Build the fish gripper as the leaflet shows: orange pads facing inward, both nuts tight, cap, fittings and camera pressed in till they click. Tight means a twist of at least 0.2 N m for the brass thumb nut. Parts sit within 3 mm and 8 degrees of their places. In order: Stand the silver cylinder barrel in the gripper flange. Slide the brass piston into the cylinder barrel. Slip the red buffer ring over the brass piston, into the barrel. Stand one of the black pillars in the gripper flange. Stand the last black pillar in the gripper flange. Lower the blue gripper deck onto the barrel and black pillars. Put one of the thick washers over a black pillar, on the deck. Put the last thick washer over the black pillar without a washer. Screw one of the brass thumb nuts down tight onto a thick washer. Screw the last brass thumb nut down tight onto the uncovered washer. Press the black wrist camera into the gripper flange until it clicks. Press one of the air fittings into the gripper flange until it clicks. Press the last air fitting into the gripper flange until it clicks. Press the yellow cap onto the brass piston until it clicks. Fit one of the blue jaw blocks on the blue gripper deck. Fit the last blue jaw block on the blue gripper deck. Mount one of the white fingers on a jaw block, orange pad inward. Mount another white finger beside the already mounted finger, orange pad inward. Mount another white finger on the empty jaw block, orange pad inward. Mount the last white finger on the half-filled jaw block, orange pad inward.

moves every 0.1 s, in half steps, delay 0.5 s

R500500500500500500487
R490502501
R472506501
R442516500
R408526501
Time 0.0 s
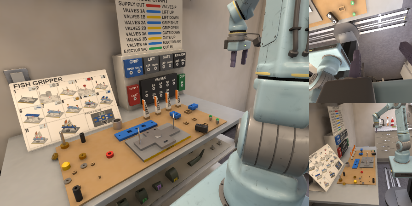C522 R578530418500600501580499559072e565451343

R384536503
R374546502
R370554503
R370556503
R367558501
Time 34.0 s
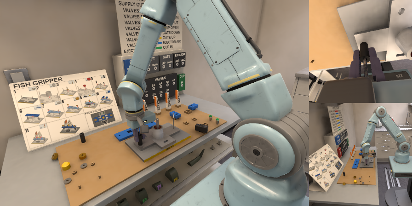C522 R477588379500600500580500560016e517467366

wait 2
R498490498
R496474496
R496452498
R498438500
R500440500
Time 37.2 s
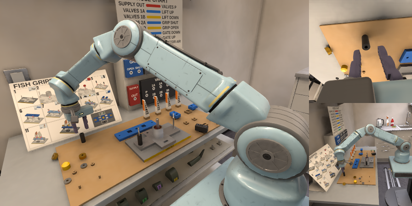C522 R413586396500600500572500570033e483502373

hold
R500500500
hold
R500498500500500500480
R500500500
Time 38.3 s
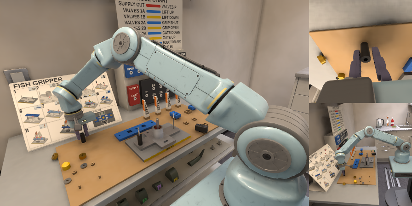C522 R413593396500600500572500570017e482505374

R506466501
R528438503500498500500e536452502
R555416505500496500500
R589408507498496500500
R613414509498494500500
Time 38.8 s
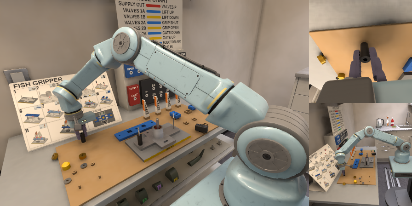C522 R413592396500600500572500570017e482504374

R628440512500492500500
R632466511500492500500
R634484511498490498500
R632494511498490498500
R634500513498492500500
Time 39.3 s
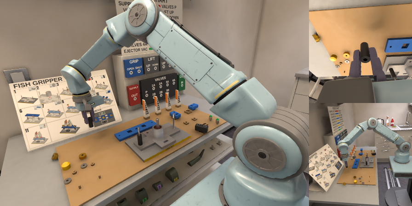C522 R432571398499600500569500572017e500483374

R634500511500492500500e585462488
R632500511500492500500
R632500511500492500500
R630498511500492500500
R622500510500492498500
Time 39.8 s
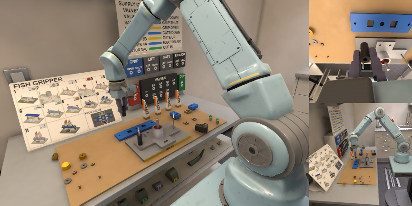C522 R468566401499600500563500578017e525467370

R597500507500494498500
R569502505500496500500
R537504504
R514504503
hold
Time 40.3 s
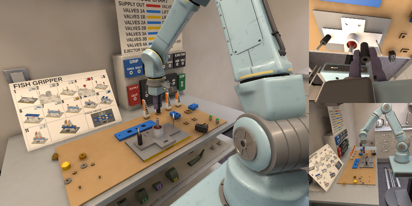C522 R503566404500600500557500582017e546459364

hold
R500502500
R498506498
R498508498
R500508498
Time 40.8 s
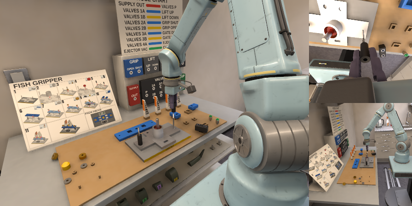C522 R513567405500600500555500583017e550458363

R500508500
R500508500
R500506500
R500504500
hold
hold
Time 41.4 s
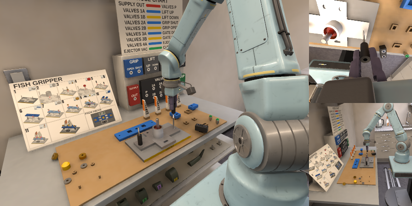C522 R513569405500600500555500583017e550458364

hold
R500506500
R500514500
R500528500
R500538500
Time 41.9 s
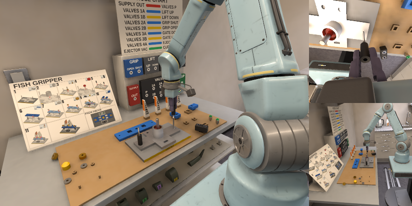C522 R513570405500600500555500583017e549459365

R500546500
R500548498
R500544498
R500540500
R500530500
R502518500
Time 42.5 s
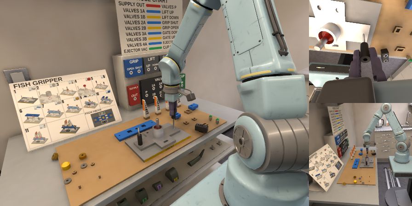C522 R513577405500600500555500583017e547462371

R500508500
R500502500
hold
hold
R500502500500500500510
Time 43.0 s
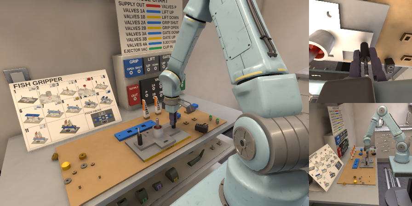C522 R513587405499600500555500583017e543467377

R500502500500500500508
hold
hold
hold
hold
R498488496
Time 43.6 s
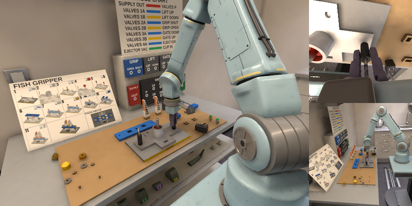C522 R513588405500600500555500583023e543467377

R497474494
R498452496
R498438500
R500440500e527476463
R496454500498494500540
R478476504498478500540
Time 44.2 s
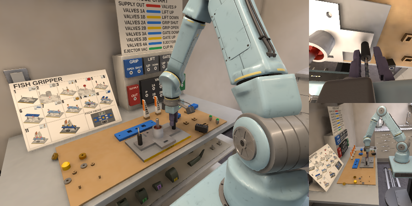C522 R513585404500600500555500583025e544465375

R452496507500454500540
R417524512500422500539
R393546517500396500500
R381568518500386500500
R389578513500394502500
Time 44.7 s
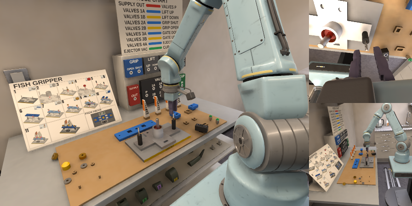C522 R511572404500600500549500587033e549460367

R414568508500418502500
R446542505500450500500
R476518502502476500500
hold
R500500502500500502500
